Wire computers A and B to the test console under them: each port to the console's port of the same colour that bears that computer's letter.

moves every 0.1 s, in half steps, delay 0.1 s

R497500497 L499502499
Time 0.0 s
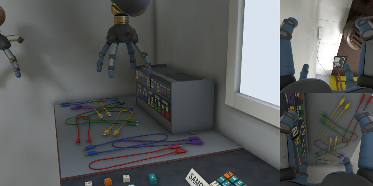C514 R486549546500600500406500534195t500390679i609500679m500609679r391500679e500486442 L342556577500600500594500466195t500610679i610500679m500390679r390500679e382492481

Li503500499r497500499
R497500500 Li513500495r487500495
R497500500 L496500498i523500489r477500489
Li529500483r471500483
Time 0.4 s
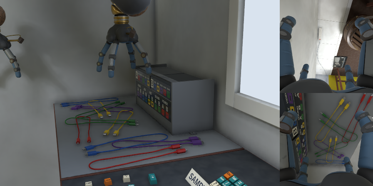C514 R486549546499600500406499534195t500390679i609500679m500609679r391500679e500486442 L343556577500600500594500466195t500610679i618500676m500390679r382500676e382492481

Li523500484r477500484
Lr488500490
Li505500495r495500495
Li505500496r495500496
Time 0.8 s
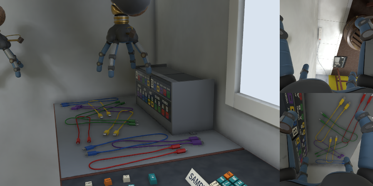C514 R486549546500600500406499534195t500390679i609500679m500609679r391500679e500486442 L342556577500600500594500466195t500610679i642500661m500390679r359500662e382492481

Li504500496m500501500r495500495
R497492497t500506500i494500500m500494500r506500500 L500494492t500494500i504500496m500506500
R497478497t500512500i489500500m500489500r511500500 L503480480t500488500m500512500
R499466499t500511500i489500500m500489500r511500500 L505468473t500489500m500512500
R499464499t500508500i489500500m500489500r511500500 L506466472t500491500m500511500
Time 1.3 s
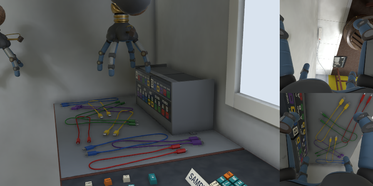C514 R486547546500600500406500534186t500397679i603500679m500603679r397500679e501485442 L343553576500600500594500466186t500603679i642500661m500397679r359500662e383491479

R496476498t500505500i489500500m500489500r511500500 L505478479t500494500m500511500
R496490498t500505500i489500500m500489500r511500500 L502492490t500495500m500511500
Rt500506500i489500500m500489500r511500500 Lt500495500m500511500
Rt500507500i489500500m500489500r511500500 Lt500493500m500511500
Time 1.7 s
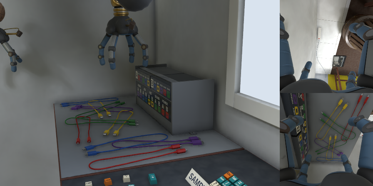C514 R486542546499600500406499534163t500407679i589500679m500589679r411500679e502484443 L344548571500600500594500466161t500593679i641500662m500412679r360500662e385491476

Rt500508500i489500500m500489500r511500500 Lt500492500m500511500
Rt500508500i489500500m500489500r511500500 Lt500492500m500511500
Rt500509500i489500500m500489500r511500500 Lt500492500m500512500
R496500496t500509500i489500500m500489500r511500500 L494502497t500492500m500512500
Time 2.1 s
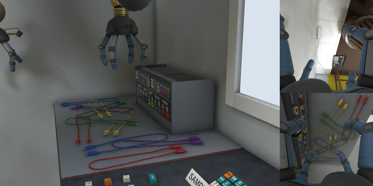C514 R486542546500600500406499534140t500416679i576500679m500576679r424500679e502484443 L344548572500600500594500466139t500583679i641500662m500425679r360500662e385491476

Rt500509500i488500500m500488500r512500500 L494502497t500492500m500512500
Rt500509500i488500500m500488500r512500500 Lt500492500m500512500
Rt500510500i488500500m500488500r512500500 Lt500492500m500512500
Rt500511500i487500500m500487500r513500500 Lt500489500m500512500
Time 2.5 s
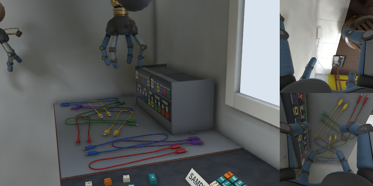C514 R486542546500600500406499534114t500428679i562500679m500562679r438500679e502484443 L344548571500600500594500466114t500573679i641500662m500439679r360500662e385491476

Rt500512500i487500500m500487500r513500500 Lt500488500m500513498
Rt500513500i487500500m500487500r513500500 Lt500488500m500513493 B500501499
Rt500513499i494500499m500494499r506500499 Lt500487499m500512489 B501504492
R496500498t500513499i494500499m500494499r506500499 Lt500487499m500511486 B502509482
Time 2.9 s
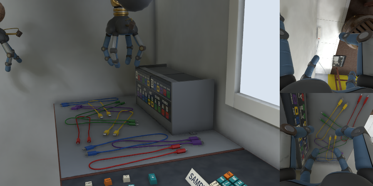C514 R486542546499600500406499534084t500443679i546500679m500546679r454500679e502484443 L344548571500600500594500466084t500559679i641500662m500455677r360500662e385491476

Rt500509500i499500500m500499500r501500500 Lt500487495m500511490 B503515472
Rt500507498i486500496m500486496r514500496 Lt500488492m500511495 B504521463
Rt500501500i499500500m500499500r501500500 Lt500490489m500511499 B505525454
Rt500502500i499500500m500499500r501500500 Lt500489489m500505500 B506529446
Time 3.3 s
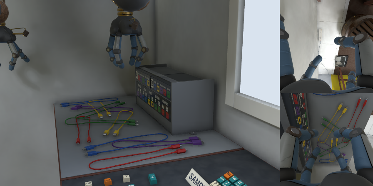C514 R492542538500600500409499542064t500456678i540500678m500540678r460500678e499484435 L352548575500600500591500458053t500542674i641500662m500470663r360500662e385491477

Rt500516495i481500492m500481492r519500492 Lt500489493m500505500 B507533438
Rt500500501i503500501m500503501r497500501 Lt500492496 B508537432
Rt500498501 Lt500494499 B509539427
Rt500494503 Lt500496499 B509540424
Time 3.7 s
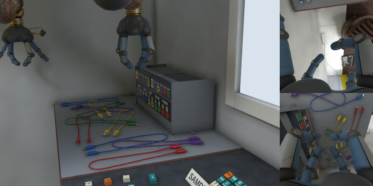C514 R501542520500600500418500558043t500466676i528500674m500528674r472500674e489484417 L370548582500600500582500442032t500529664i641500662m500477663r360500662e385491480

Rt500499501 Lt500496500 B510542422
Lt500498499m500502499 B510542421
Lt500495497i503500498m500508495r496500497 B510541421
Lt500499500i505500496m500501500r494500495 B509540423
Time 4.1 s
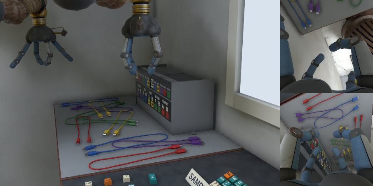C514 R507542496500600500434500575062t500459679i541500679m500541679r459500679e471485395 L395548587500600500566500425026t500524663i641500662m500478663r360500662e385491480

Lt500496498i502500498m500506497r497500497 B509539426
Lt500500501i502500498m500496502r497500497 B509537431
Lt500500501i503500498 B507535438
Li505500496 B506531444
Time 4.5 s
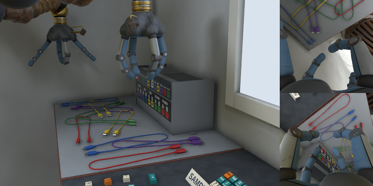C514 R507541470500600500453500588062t500459679i541500679m500541679r459500679e451484380 L418548584500600500547500412018t500521661i642500661m500483661r356500659e387491483

Li503500497 B506525451
Li501500499 B505520460
B503515470
B501510480
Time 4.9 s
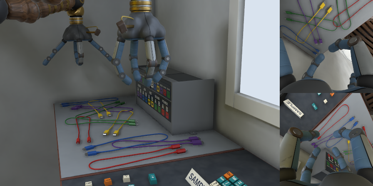C514 R507542453500600500467499594062t500459679i541500679m500541679r459500679e436484374 L436549579500600500533500406023t500521662i646500657m500479662r354500657e387490484

B500505491
hold
hold
hold
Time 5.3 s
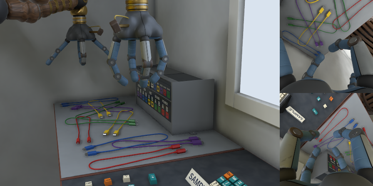C514 R504541449500600500470500595062t500459679i541500679m500541679r459500679e432484372 L438548578500600500530500405023t500521662i646500657m500478662r354500657e387490484

hold
hold
hold
hold
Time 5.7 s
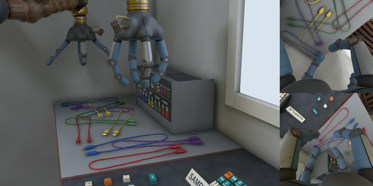C514 R505542449500600500470500595062t500459679i541500679m500541679r459500679e432484372 L439548578500600500530500405023t500521662i646500657m500478662r354500657e387490484

hold
hold
L499500496
R497500497
Re515502516 Le515508522
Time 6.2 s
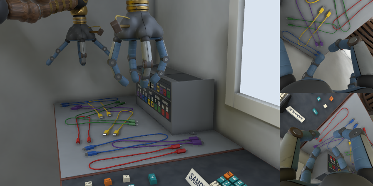C514 R505542449500600500470500595062t500459679i541500679m500541679r459500679e432484372 L439548578500600500530500405023t500521662i646500657m500478662r354500657e387490484

Re517506515 Le517512520
R500500497e519508515 L499498499e519516520
Re521510513 Le521516519
Re521514513 Le521520519
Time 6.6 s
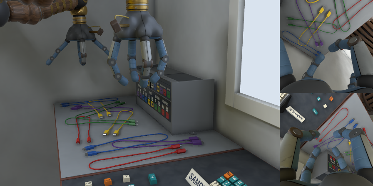C514 R505541449500600500470500595062t500459679i541500679m500541679r459500679e433486372 L438548578500600500530500405023t500521662i646500657m500478662r354500657e388492484

Re521516513 Le522524520
Re522518515 Le525526520
Re524520513 Le525526520
Re525520515 Le525526520
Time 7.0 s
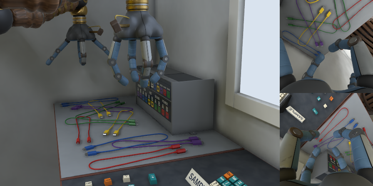C514 R505541449500600500470500595062t500459679i541500679m500541679r459500679e434491371 L438548578500600500530500405023t500521662i646500657m500478662r354500657e390497484

Re525520515 L499500496e526526522
Re525520515 Le526528522
Re525520515 Le526528522
Re527520516 Le526526522
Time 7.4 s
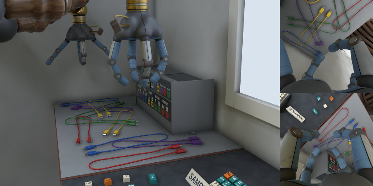C514 R505542449500600500470500595062t500459679i541500679m500541679r459500679e437496371 L438548578500600500530500405023t500521662i646500657m500478662r354500657e393503484

Re527518516 Le528524523
Re525518518 Le528524523
Re525518518 Le528524523
Re525518518 Le528524523
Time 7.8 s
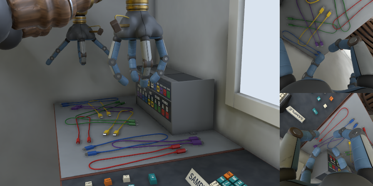C514 R505541449500600500470500595062t500459679i541500679m500541679r459500679e439502370 L438548578500600500530500405023t500521662i646500657m500478662r354500657e396509485

Re525516518 Le528522523
Re522512517 L500502497e525518523
Re519508517 Le521514522
R500504497e519504517 Le518510522
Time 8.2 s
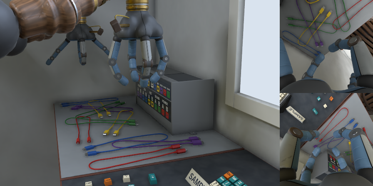C514 R505541449500600500470500595062t500459679i541500679m500541679r459500679e442506370 L439548578500600500530500405023t500521662i646500657m500478662r354500657e400514485

Re517502517 L497502497
hold
hold
hold
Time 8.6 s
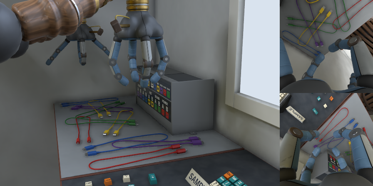C514 R505541449500600500470500595062t500459679i541500679m500541679r459500679e443508370 L438548578500600500530500405023t500521662i646500657m500478662r354500657e401516486

R497508497e514500517 L499506496e511504520
R497518497e514510517 L499516496e512516519
R499532496e514526517 L500530497e512530519
R500546497e511536517 L500544497e511540520
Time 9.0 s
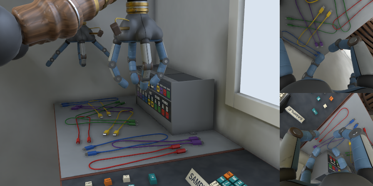C514 R505544449500600500470500595062t500459679i541500679m500541679r459500679e443509370 L438551578500600500530500405023t500521662i646500657m500478662r354500657e401518486

R500556497e510542519 L500554497e507546519
R499552496e510540519 L499552496e507544519
R497544497e511536517 L497544497e510540519
R497538497e512532516 L497538497e512538519
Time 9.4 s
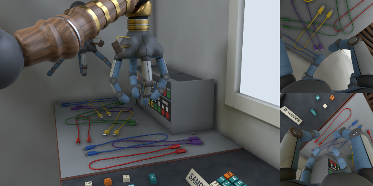C514 R505555449500600500470500595062t500459679i541500679m500541679r459500679e442519370 L439562578500600500530500405023t500521662i646500657m500478662r354500657e400527486

R499542499e512534516 L499540499e511540520
R500542497e512534516 L500540497e511540520
R500540497e512534516 L500540497e511538517
R500534497e514532517 L499534496e514536517
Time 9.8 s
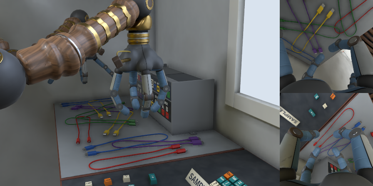C514 R505563449500600500470500595062t500459679i541500679m500541679r459500679e442528370 L438569578500600500530500405023t500521662i646500657m500478662r354500657e400536486

R497524497e515524516 L499524496e515530519
hold
hold
hold
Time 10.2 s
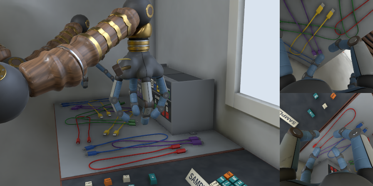C514 R505567449500600500470500595062t500459679i541500679m500541679r459500679e443534370 L439574578500600500530500405023t500521662i646500657m500478662r354500657e401542486

hold
R500504497
R504502496499500499500t500503500i497500500m500496500r504500500 L502504496500502500500
R512496489496498493500t500507498i490500497m500490497r510500497e521468499 L510510487500510503500t500496497i497500503m500506496r503500503e516484502
